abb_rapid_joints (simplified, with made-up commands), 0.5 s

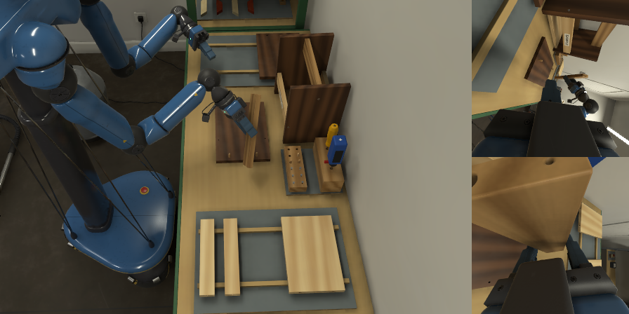R joints -29 18 103 -40 -95 -13, 595 -93 161, 59 -40 -70, 26 -73 63, 58. L joints 47 2 106 73 -104 14, 460 319 144, 58 -74 -34, 21 -27 94, 0. Torso joints 715. Base. Camera 527 -1026 1278, 1 59 -80, 100 -2 0
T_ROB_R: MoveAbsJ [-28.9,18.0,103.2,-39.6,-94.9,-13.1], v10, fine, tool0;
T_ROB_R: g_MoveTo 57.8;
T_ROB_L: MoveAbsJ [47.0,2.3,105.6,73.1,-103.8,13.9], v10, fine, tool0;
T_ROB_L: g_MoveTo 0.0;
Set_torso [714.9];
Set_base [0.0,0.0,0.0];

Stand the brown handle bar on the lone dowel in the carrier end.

T_ROB_R: MoveAbsJ [-40.9,21.5,101.8,-34.3,-91.7,19.0], v300, fine, tool0;
T_ROB_R: g_MoveTo 47.9;
Set_base [-0.1,0.0,0.0];
